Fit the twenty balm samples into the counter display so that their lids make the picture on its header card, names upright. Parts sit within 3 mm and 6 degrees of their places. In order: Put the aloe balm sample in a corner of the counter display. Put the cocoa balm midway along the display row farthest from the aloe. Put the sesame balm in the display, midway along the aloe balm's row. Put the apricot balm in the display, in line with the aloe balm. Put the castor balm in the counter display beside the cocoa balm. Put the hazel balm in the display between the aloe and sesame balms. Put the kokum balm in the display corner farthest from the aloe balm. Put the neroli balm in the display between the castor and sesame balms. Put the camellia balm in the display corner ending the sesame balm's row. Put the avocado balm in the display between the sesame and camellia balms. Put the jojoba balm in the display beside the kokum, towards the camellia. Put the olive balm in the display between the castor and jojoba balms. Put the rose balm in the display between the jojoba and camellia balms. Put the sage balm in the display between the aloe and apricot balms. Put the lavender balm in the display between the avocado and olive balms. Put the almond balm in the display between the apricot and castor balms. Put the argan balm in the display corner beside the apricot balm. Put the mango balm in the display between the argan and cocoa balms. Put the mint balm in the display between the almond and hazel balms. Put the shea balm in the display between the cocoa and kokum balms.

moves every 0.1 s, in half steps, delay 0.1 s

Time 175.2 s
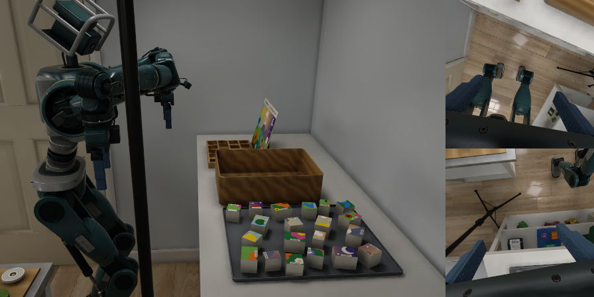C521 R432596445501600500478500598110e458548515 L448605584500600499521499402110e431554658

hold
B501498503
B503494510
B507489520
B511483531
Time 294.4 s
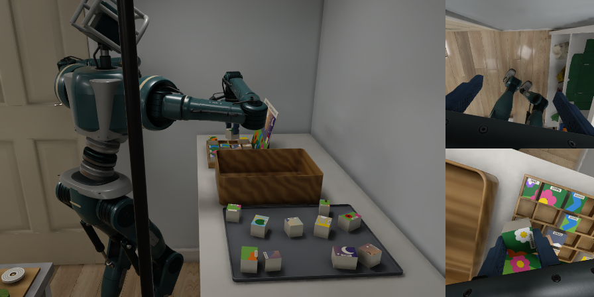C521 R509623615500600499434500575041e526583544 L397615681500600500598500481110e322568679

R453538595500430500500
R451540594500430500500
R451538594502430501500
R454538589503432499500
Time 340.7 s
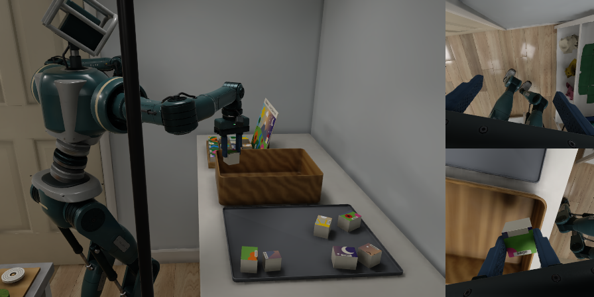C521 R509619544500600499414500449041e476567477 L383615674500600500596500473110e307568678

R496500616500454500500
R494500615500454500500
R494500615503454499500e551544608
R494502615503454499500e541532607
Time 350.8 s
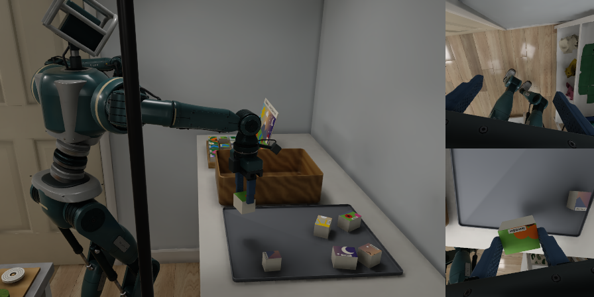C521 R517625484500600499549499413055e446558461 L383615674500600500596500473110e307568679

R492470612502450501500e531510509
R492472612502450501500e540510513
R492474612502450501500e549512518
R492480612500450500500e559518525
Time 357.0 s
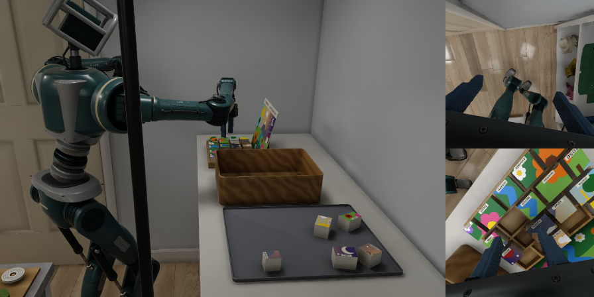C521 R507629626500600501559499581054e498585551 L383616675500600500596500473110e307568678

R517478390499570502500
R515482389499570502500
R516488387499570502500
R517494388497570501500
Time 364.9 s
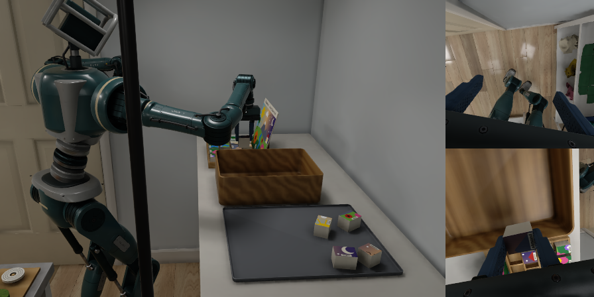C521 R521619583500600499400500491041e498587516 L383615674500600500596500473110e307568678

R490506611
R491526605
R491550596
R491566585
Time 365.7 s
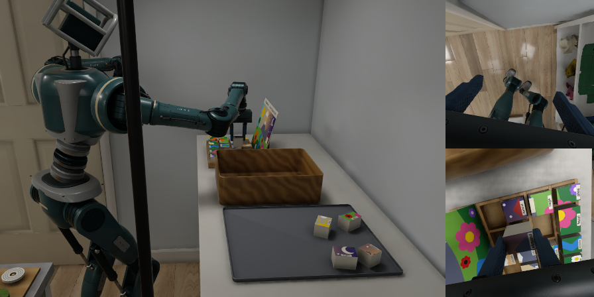C521 R517636623500600499400500493041e496594553 L383615675500600500596500473110e307568678

R499508506
hold
hold
R502510496
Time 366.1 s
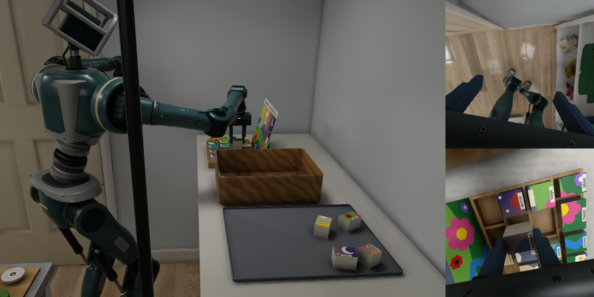C521 R517638625500600500400500493041e495594554 L383615674500600500596500473110e307568678

R503522495
R502530496
R500532500
R500530500
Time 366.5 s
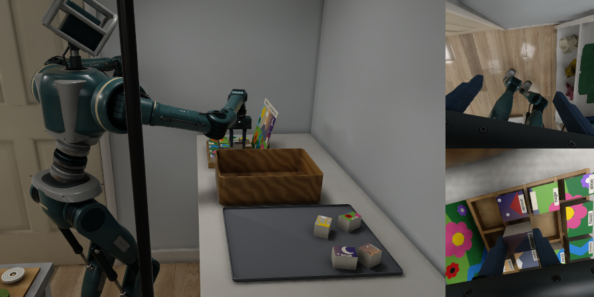C521 R517642624500600500400500493041e495596553 L383615674500600500596500473110e307568678

R500524500
R500524500
R500526500
R500520500
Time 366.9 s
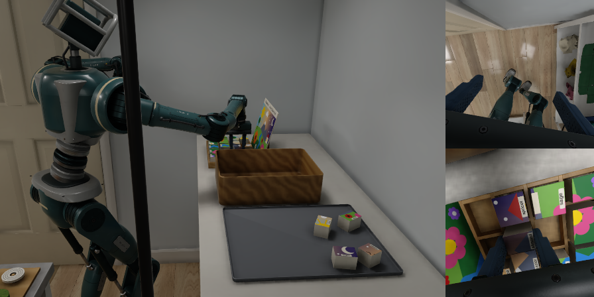C521 R517649624500600500400500493041e494599553 L383615674500600500596500473110e307568678

R500512500
hold
hold
hold
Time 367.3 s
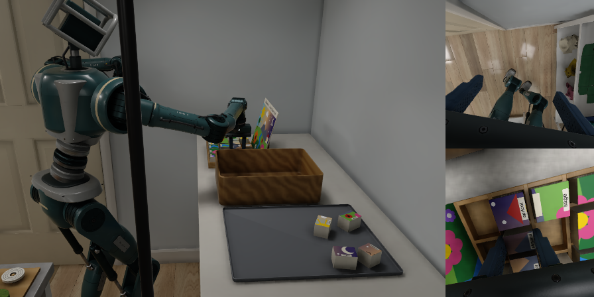C521 R517650624500600500400500493041e494599553 L383615675500600500596500473110e307568678

R500500500500500500509
hold
hold
hold
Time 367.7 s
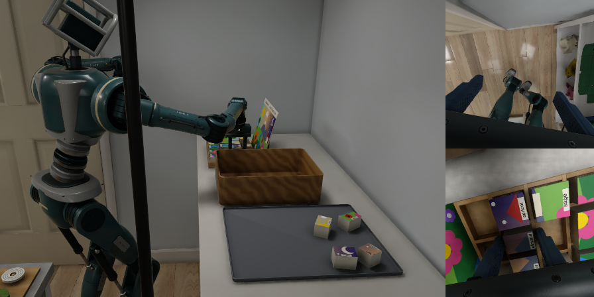C521 R517650624500600500400500493050e494599553 L383615674500600500596500473110e307568678

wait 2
R501474498
R499446493
R499424470500504500500
R497418447500506500518
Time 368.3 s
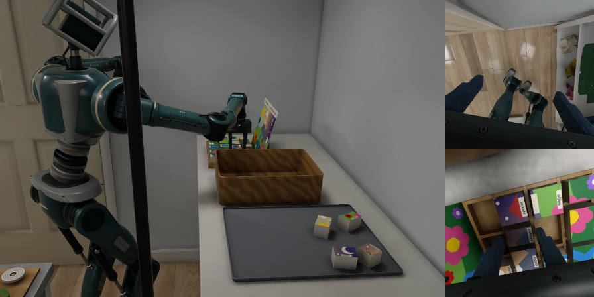C521 R517643623500600500400500493050e495597552 L383615675500600500596500473110e307568678

R496420427500508500500
R495430415499508502500
R492452403499508502500
R492472394499508502500
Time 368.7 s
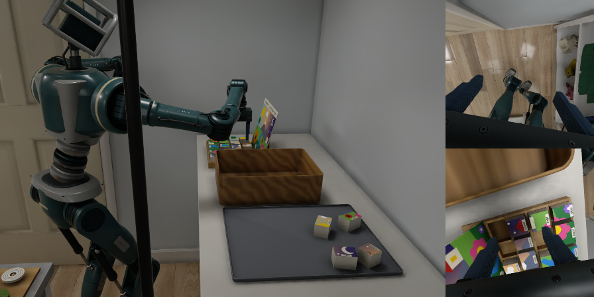C521 R516627608500600500400500499068e499592539 L383615675500600500596500473110e307568678

R493488387499508502500
R494496386499508502500
R492500385499508502500e475488387
R491500386500510500500
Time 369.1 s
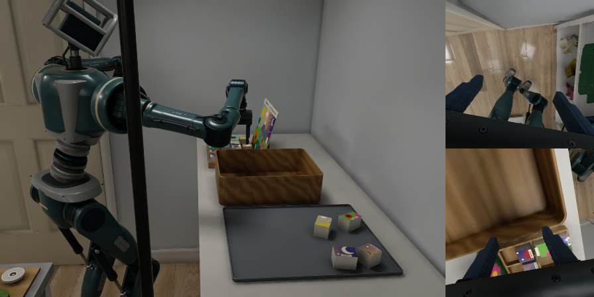C521 R515625584500600500400500505068e498589516 L383615674500600500596500473110e307568678

R491502386498508499500
R493500387497508501500
R492500389499508502500
R492500389499508502500
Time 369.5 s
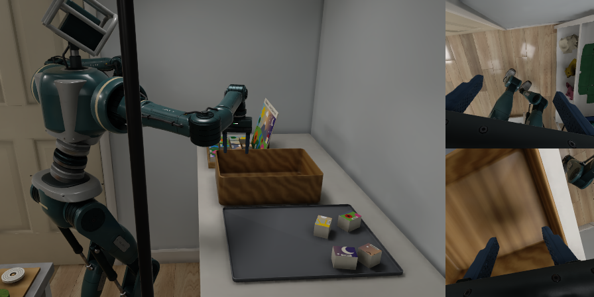C521 R513625557500600500401500512068e486576487 L383616674500600500596500473110e307568678

R491500386500508500500e422412419
R493498387500508500500
R493498387500508500500
R493500387499508502500
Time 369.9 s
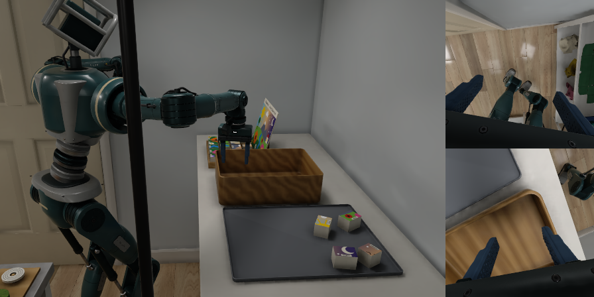C521 R512625537500600500401500517068e473562475 L383615674500600500596500473110e307568678

R493500387499510502500
R493502387500510500500
R493506387500508500500e428474473
R493510387498508499500e437486478
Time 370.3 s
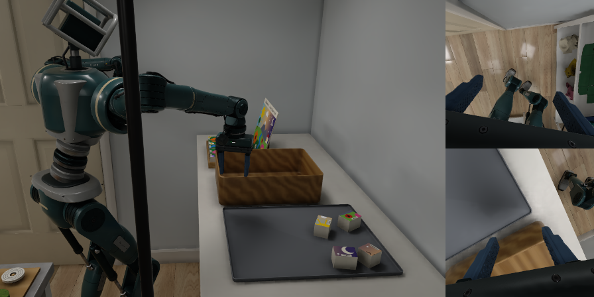C521 R510626513500600500403500523068e456550467 L383615675500600500596500473110e307568678

R492514389497508501500e444490481
R492514389499508502500e452494485
R492514389500508500500e457498488
R493514387498508499500e465504489
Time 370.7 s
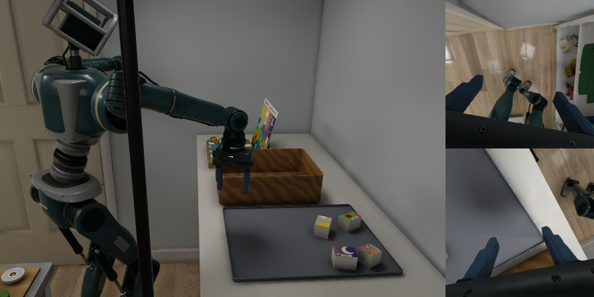C521 R509628489500600500404500529068e444548463 L383615675500600500596500473110e307568678

R493516387498508499500e471508490
R492516389500508500500e478512491
R492514389500508500500e484514492
R492514389498510499500e489520490
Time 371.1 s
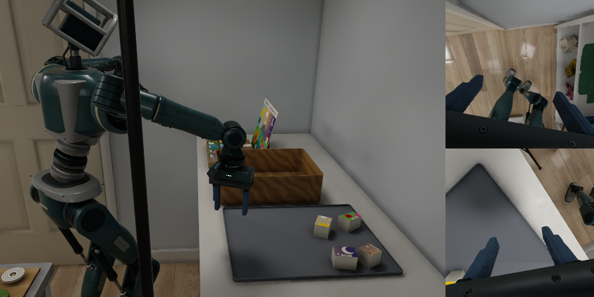C521 R508632466500600501406500534068e438550461 L383616674500600500596500473110e307568678

R492516389497510501500e495524491
R492516389499508502500
R494514394500508500500
R493512401498508499500
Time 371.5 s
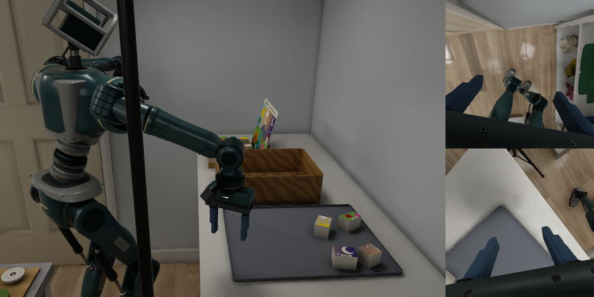C521 R506635442500600501409499540068e437555459 L383616674500600500596500473110e307568678

R494512421
R496508445498504499500
R501504471
hold
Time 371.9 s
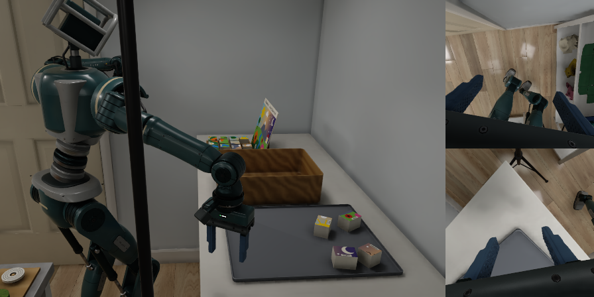C521 R505637427500600500410500544068e440560458 L383615674500600500596500473110e307568678

hold
hold
B500498501
B500495505
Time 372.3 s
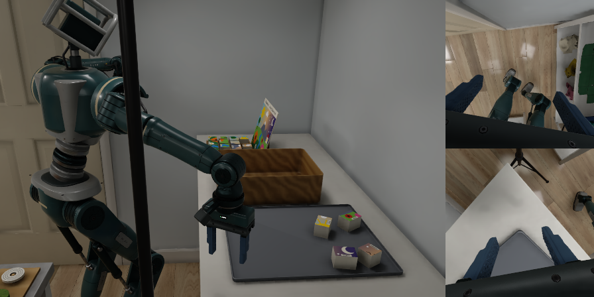C521 R505637427500600500410500544068e440560458 L383616674500600500596500473110e307568678

B499489511
R500502500 B498484517
B497478522
B497474527
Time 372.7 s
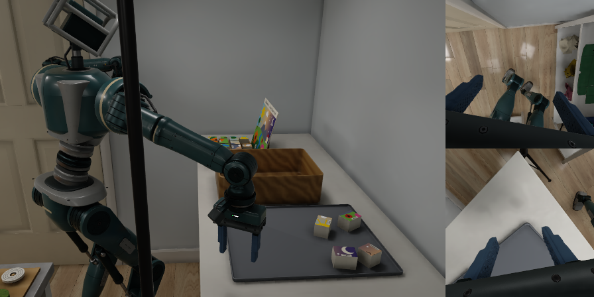C521 R513637428500600500409501541068e446560458 L382616671500600500597500477110e307568674

B497470531
B497467534
B497464536
B497463537
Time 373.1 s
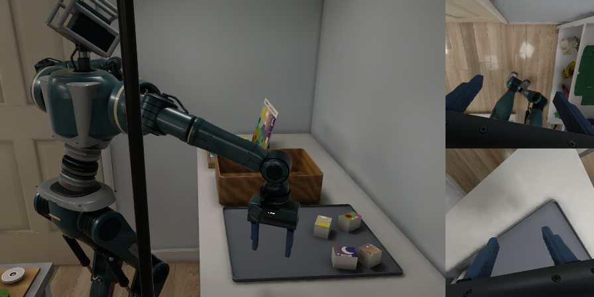C521 R534637433500600500405500532068e463560456 L381616663500600500599500486110e306568659

B497462538
B497463538
B497464537
B497467534
